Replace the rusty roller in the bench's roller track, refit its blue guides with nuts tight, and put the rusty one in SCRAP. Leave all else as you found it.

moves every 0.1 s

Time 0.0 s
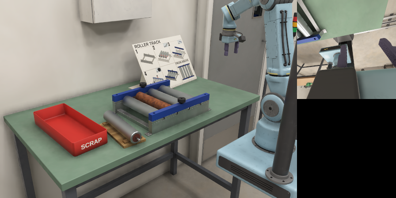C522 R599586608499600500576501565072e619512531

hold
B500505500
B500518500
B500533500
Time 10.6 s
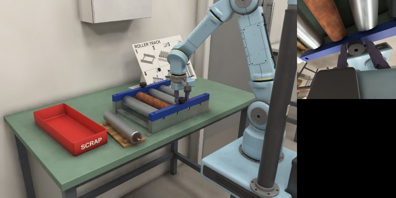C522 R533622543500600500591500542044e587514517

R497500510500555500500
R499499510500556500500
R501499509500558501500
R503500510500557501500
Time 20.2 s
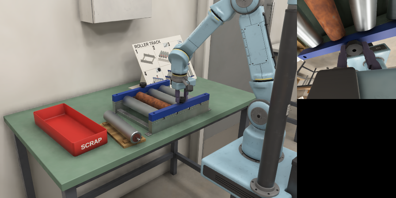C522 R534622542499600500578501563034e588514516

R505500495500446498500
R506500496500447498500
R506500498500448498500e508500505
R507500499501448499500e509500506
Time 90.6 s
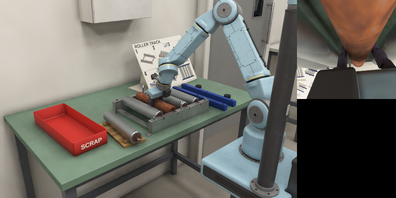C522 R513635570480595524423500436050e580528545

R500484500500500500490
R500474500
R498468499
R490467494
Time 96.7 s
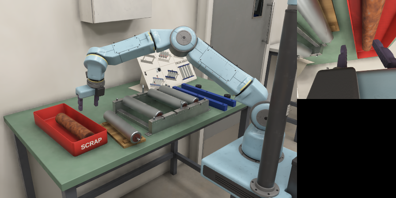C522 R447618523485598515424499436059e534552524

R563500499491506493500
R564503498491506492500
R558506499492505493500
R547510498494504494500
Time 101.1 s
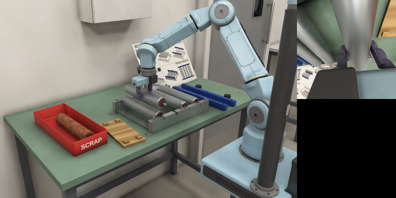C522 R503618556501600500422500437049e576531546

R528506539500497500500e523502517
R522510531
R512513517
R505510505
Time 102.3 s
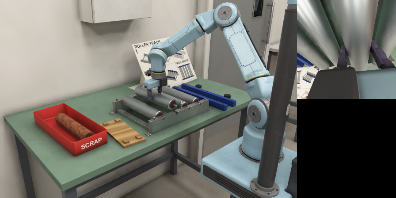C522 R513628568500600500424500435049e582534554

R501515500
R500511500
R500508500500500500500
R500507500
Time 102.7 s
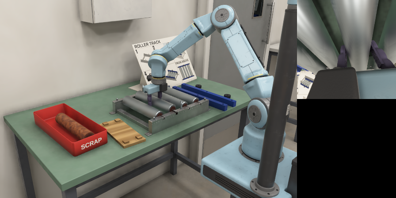C522 R513634568500600500423500436049e580536556

R500505499
hold
hold
hold
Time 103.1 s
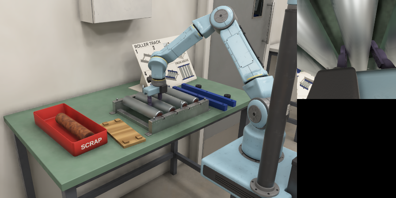C522 R513635568500600500423500436049e579537556

R500501500500500500510
hold
R501497500
R502489501
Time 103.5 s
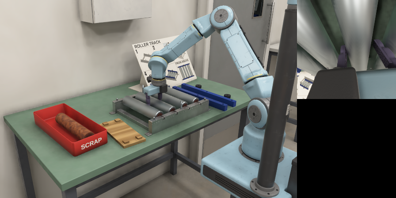C522 R514635568500600500424500436059e579536556

R503478502500501500500
R503467503500503500491
R510464508500514500500
R521471515500530500500
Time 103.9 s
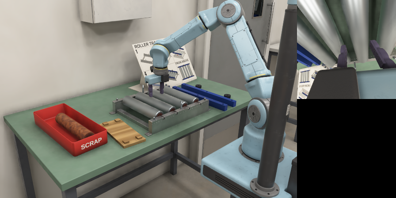C522 R516622570500600500418500442052e585531551

R532482523500544500500
R538491528500553500500
R540497529500555501500
R540499530501557501500
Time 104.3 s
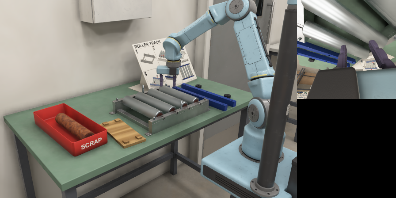C522 R533617583500600500403500523050e592525546

R541499530501558500500
R541500530500558500500
R540500530501557500500
R540500530501557500500
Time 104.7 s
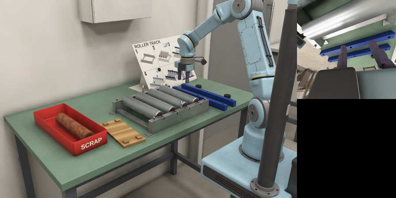C522 R551617596500600500456500590050e597523544

R540500530501557500500
R541500530501557500500
R539503529500556500500
R539508529500556500500
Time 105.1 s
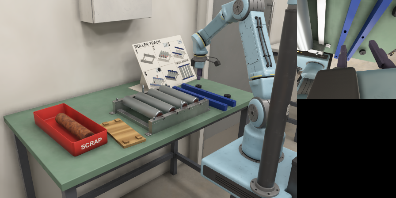C522 R566618608500600500530500596050e599524546

R533519524501547500500
R524529518501534500500
R514532511500520500500
R506527505500509500500
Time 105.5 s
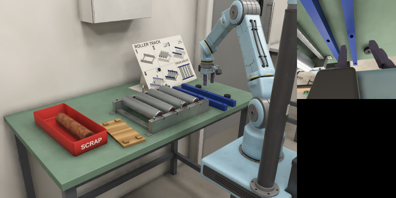C522 R577629616500600499574501567050e599529553

R501516501
hold
hold
hold
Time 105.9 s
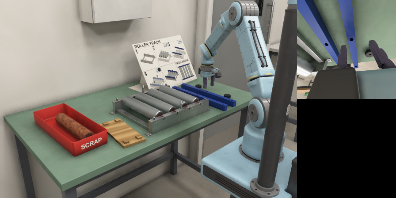C522 R578633617500600500576500565050e598530555

R500506500500500500484
R500513500
R500520500
R500523500
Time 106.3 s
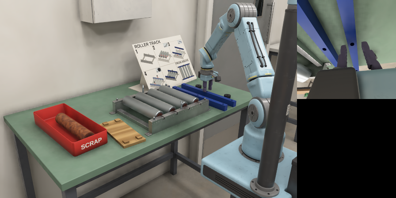C522 R578638617500600500576500565035e597532558

R501520501
R502514502
R502507502
hold
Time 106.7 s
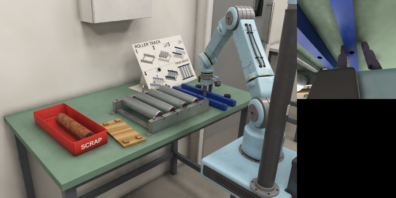C522 R578644617500600500576500565034e597535561

R500500500
hold
R500500500500501500466
hold
hold
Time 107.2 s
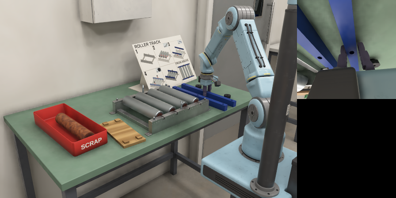C522 R578644617500600500577500564022e597535561

hold
hold
hold
R500499500
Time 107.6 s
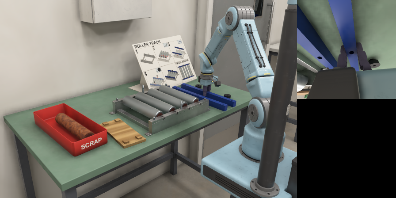C522 R578644617500600500577500564022e597535561

R500492500
R500483500
R499469498
R498457497500502500500
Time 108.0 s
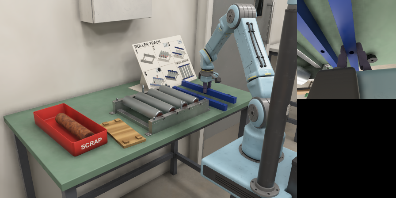C522 R578640617500600500576500564022e598532557

R496450492500505500500
R493450486500508500500
R488455477500514500500
R482463468500519500500
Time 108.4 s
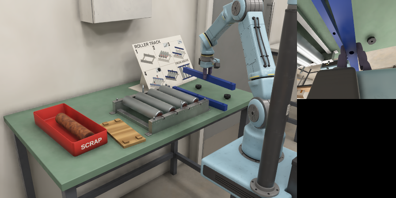C522 R575616611500600500584500554022e598523544

R478477460500524500500
R476489455500527500500
R474497453500529500500
R474499453500529500500
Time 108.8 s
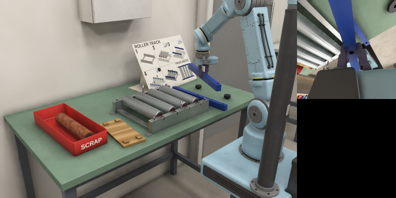C522 R565610593500600500599500517022e595516528

R474500452500529500500
R474500452500528500500
R474500453500529500500
R474500453500529501500
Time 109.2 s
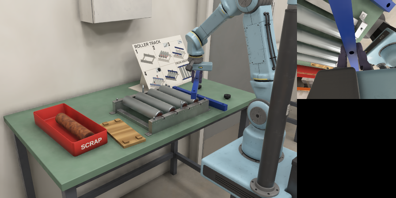C522 R553610572500600501596500473022e594513516

R474500452500529501500
R475501454500528500500
R476503457499526500500
R479505463499523501500
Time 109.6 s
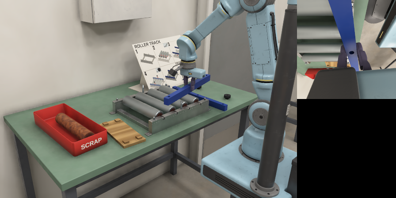C522 R544610554500600501579500439022e594511509

R486507475500515501500
R492508486500508500500
R497506494500504500500
hold
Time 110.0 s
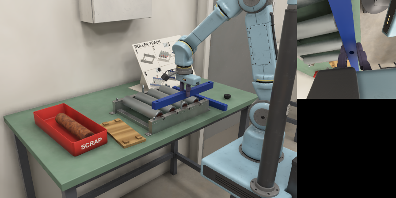C522 R538614544500600500565500424022e592511507

R500499500
hold
hold
hold
R496502504499500500500
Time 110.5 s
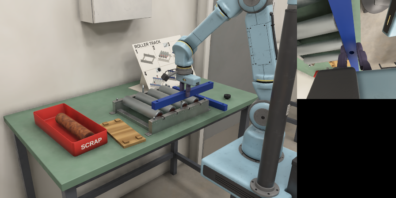C522 R538614544500600501565500424022e592511507

R493504508
R493508509499500501500
R495510505
R497511503
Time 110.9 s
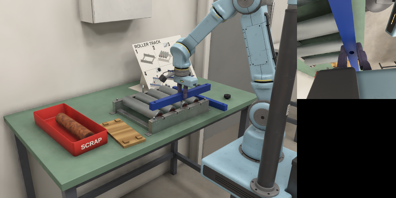C522 R536617547499600499565500424022e588513511

R499511501
R500514500
R500517499
R500516499
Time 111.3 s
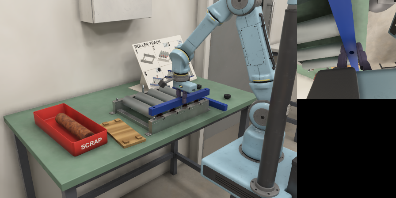C522 R535624547499600499565500424022e584514514

R500512500
R500510500
R500509500
R500505500
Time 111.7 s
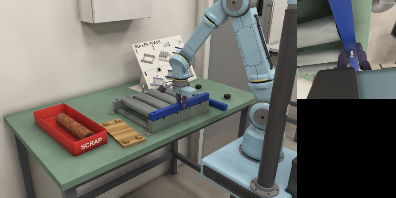C522 R535629547499600499565500424022e581516516

hold
hold
R500501500500500500523
hold
hold
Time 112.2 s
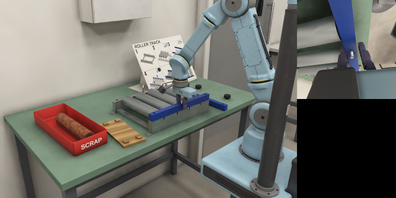C522 R535629547499600499565500424033e580516516

hold
hold
hold
R500496500
R499489501
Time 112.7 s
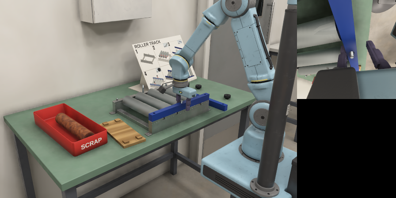C522 R535629547499600499565500424045e581516516

R499482502
R500476502
R503477507500495500500
R508483518500486500500
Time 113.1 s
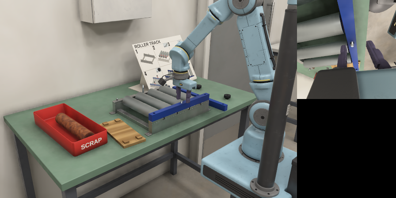C522 R536619549499600499567500426045e586514513

R514490529500477500500
R519495537500471500500
R522498542501467499500e508503520
R522499544501465499500
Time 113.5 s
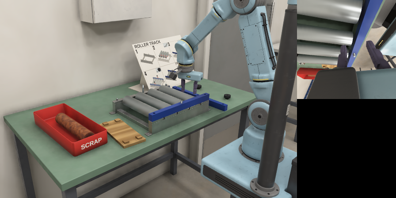C522 R543617564499600499591501458045e589514518

R522500544500464499500
R522500544500464500500
R522500545500464500500
R524502547501462499500
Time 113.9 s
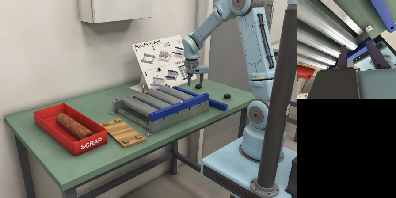C522 R552616581499600499600501505045e592517529

R524510548500460499500
R523519546500463499500
R517529535500472500500
R510533520501483500500
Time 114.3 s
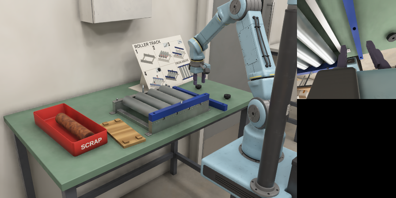C522 R562622601500600499583500556045e595524545

R504528509501492500500
R501518503
R500508500
R500503499500500500500
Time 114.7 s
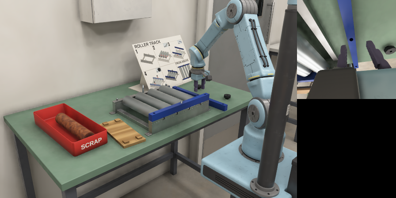C522 R564633605500600500576500565045e594527550

hold
hold
hold
R499505500500500500489
R499512500
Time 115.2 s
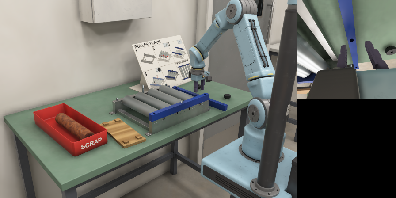C522 R563634604500600500576500565037e594528551

R500520501
R500523501
R501520501
R502514501
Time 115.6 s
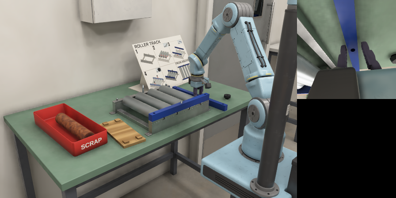C522 R564643605500600500576500565034e592532555

R502507501
hold
R500500500
hold
R500500500500500500466
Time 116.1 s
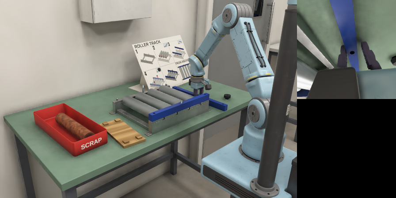C522 R564644605500600500576500565034e592532556

hold
hold
hold
hold
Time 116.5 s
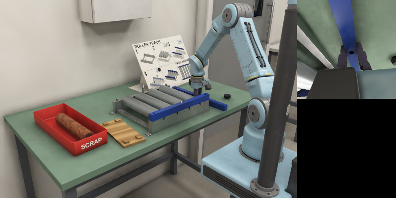C522 R564644605500600500576500565022e592532556

hold
R500499500
R500493500
R500484500
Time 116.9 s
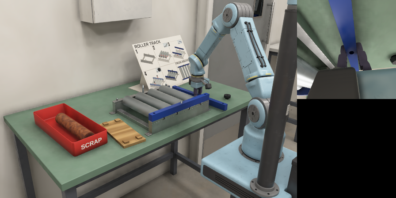C522 R564642605500600500576500565022e592532556

R499470500500501500500
R496458500500502500500
R492451499501505500500
R486450498500509500500
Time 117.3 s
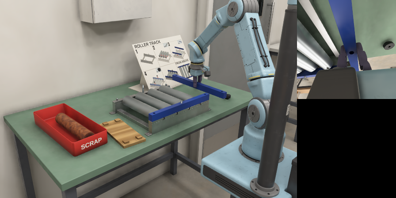C522 R562624605500600500580500560022e594525547

R476455497500516500500
R465463496500523500500
R456477494500528500500
R451489494501531500500
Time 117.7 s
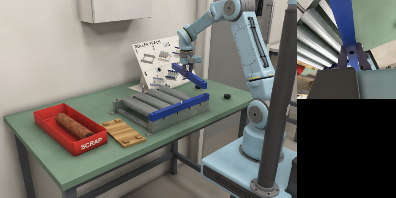C522 R546611603500600500596500527022e588523541

R448496493501533500500e472510502
R447499492500534501500
R447500493500535501500
R446500493501535501500
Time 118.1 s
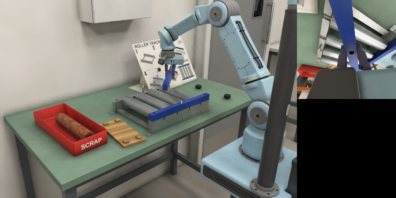C522 R522610599500600500597500475022e575528541

R447500493501534500500
R449501493501533500500
R453503494500531501500
R460505495500526501500
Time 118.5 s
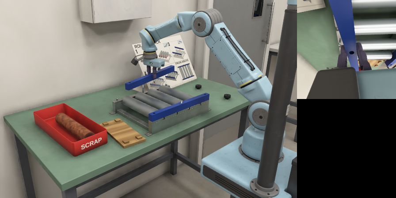C522 R501611596500600500574500433022e559537540

R474508497500517501500
R485509498501509501500
R495505500501504500500
R499501500500501500500
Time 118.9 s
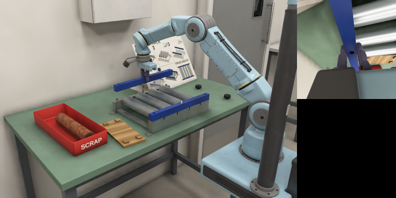C522 R495614596500600500565500424022e553542540

hold
hold
R496501504499500500500
R492504508499501501500
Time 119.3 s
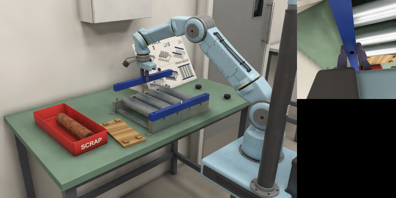C522 R494615597500600499565500424022e553542541

R492508509
R495509506499500501500
R498511503
R500512501
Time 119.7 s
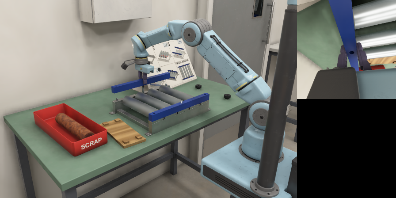C522 R492619599499600498565500424022e550547544

R500514500
R500517500
R500516500
R500512499
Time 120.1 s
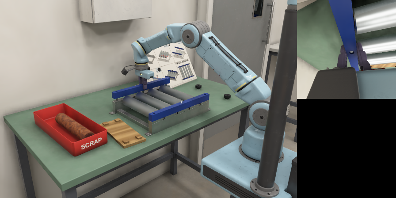C522 R492626599499600498565500424022e549548545

R500510500
R500509500
R500506500
hold
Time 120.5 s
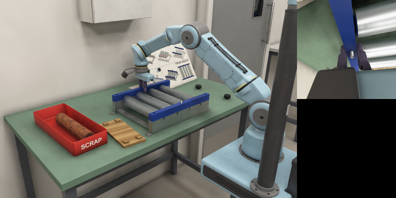C522 R492629599499600499565500424022e548550546

hold
R500501500500500500523
hold
hold
hold
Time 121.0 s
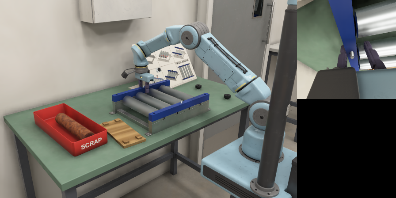C522 R492630599499600499565500424045e548550546

hold
hold
R500499500
R499492501
R499484502
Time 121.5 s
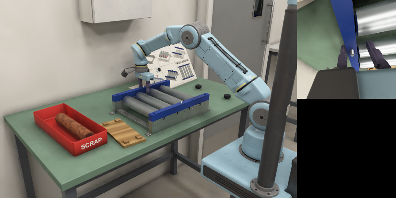C522 R492628599499600499565500424045e548550545

R500478502
R503476502500498500500
R512480507500490500500
R524486514500482500500
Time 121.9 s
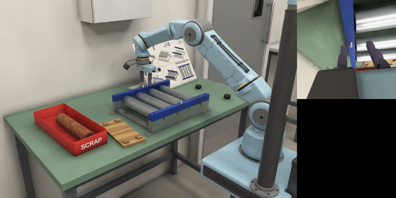C522 R496618601499600499572500431045e551546545

R538493522500473500500
R546497526500466500500
R552499529500461500500
R554499530501459500500
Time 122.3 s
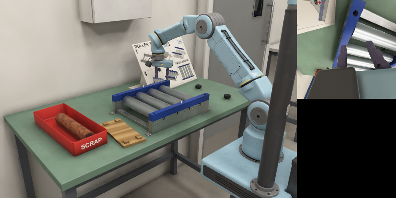C522 R516617613498600499597501476045e564541552

R554500530501459499500
R555500531500459499500
R555501531499458499500e538500521
R554500531500459499500e538502520
